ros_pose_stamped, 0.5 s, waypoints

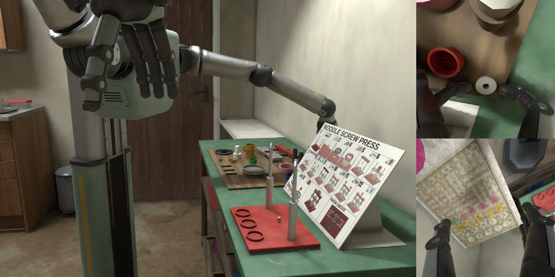R 375 -546 440, 0 0 -100, 0 100 0, 126, tips 0 -75 145, 23 74 147, 0 74 147, -23 74 147. L 645 419 9, 0 0 -100, 81 58 0, 46, tips 0 32 128, 23 -102 129, 0 -31 130, -23 -102 129. Base. Camera 599 -893 469, -32 92 -22, 94 33 -1
right_pose: {position: {x: 0.3749, y: -0.5458, z: 0.4403}, orientation: {x: 0.000, y: -1.000, z: -0.001, w: 0.001}}
right_gripper: {position: 0.1261}
right_thumb: {thumb_x: 0.0000, thumb_y: -0.0753, thumb_z: 0.1451}
right_index: {index_x: 0.0230, index_y: 0.0736, index_z: 0.1467}
right_middle: {middle_x: 0.0000, middle_y: 0.0736, middle_z: 0.1467}
right_ring: {ring_x: -0.0230, ring_y: 0.0736, ring_z: 0.1467}
left_pose: {position: {x: 0.6453, y: 0.4194, z: 0.0088}, orientation: {x: -0.458, y: -0.889, z: 0.000, w: 0.002}}
left_gripper: {position: 0.0456}
left_thumb: {thumb_x: 0.0000, thumb_y: 0.0322, thumb_z: 0.1284}
left_index: {index_x: 0.0230, index_y: -0.1024, index_z: 0.1293}
left_middle: {middle_x: 0.0000, middle_y: -0.0312, middle_z: 0.1297}
left_ring: {ring_x: -0.0230, ring_y: -0.1024, ring_z: 0.1293}
base: {forward: 0.0000, left: 0.0000, turn_left: 0.000}

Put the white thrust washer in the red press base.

right_pose: {position: {x: 0.3755, y: -0.5455, z: 0.4404}, orientation: {x: 0.000, y: -1.000, z: 0.000, w: 0.001}}
left_pose: {position: {x: 0.6446, y: 0.4188, z: 0.0063}, orientation: {x: -0.459, y: -0.889, z: 0.001, w: 0.003}}
left_gripper: {position: 0.0183}
left_thumb: {thumb_x: 0.0000, thumb_y: 0.0182, thumb_z: 0.1287}
left_middle: {middle_x: 0.0000, middle_y: -0.0171, middle_z: 0.1310}
base: {forward: -0.0001, left: 0.0001, turn_left: 0.000}
